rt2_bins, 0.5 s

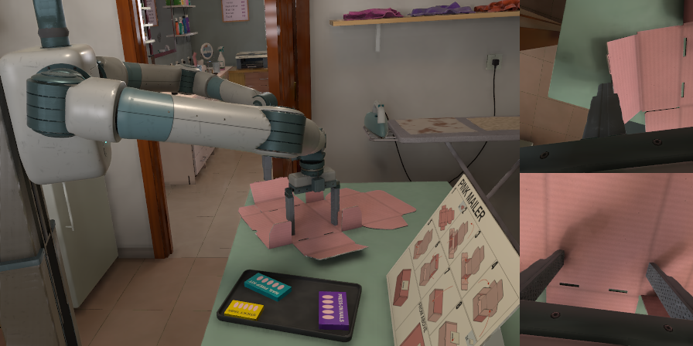R 662 -35 15, 0 0 -100, 100 10 0, 128. L 616 283 67, 0 1 -100, 10 -99 -1, 0. Base. Camera 228 -1166 610, 23 92 -33, 96 -26 -6

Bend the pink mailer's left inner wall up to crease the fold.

0 128 128 128 128 128 128 0 123 147 117 128 128 128 254 128 128 128
